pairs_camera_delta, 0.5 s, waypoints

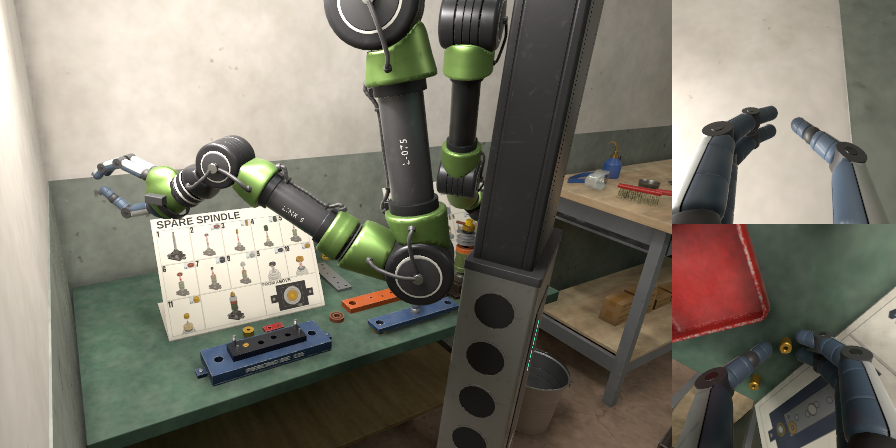R 497 137 1587, -4 93 37, -96 -13 24, 26, tips 0 -22 145, 12 21 147, -12 21 146. L -396 -72 821, -97 -17 19, -9 92 38, 15, tips 0 16 145, 12 -15 146, -12 -16 146. Base. Camera 1489, 4 -93 -37

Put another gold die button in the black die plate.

R: position x=+0 y=+1 z=+0 rotation rx=+0.0 ry=-0.2 rz=+0.4 grip=-17 thumb thumb_x=+0 thumb_y=+9 thumb_z=+0 index index_x=+0 index_y=-9 index_z=+0 middle middle_x=+0 middle_y=-8 middle_z=+0 | L: position x=+0 y=+0 z=+0 rotation rx=+0.0 ry=-0.1 rz=-0.1 grip=+1 thumb thumb_x=+0 thumb_y=+0 thumb_z=+0 index index_x=+0 index_y=+0 index_z=+0 middle middle_x=+0 middle_y=+0 middle_z=+0 | base forward=+0 left=+0 turn_left=+0.0
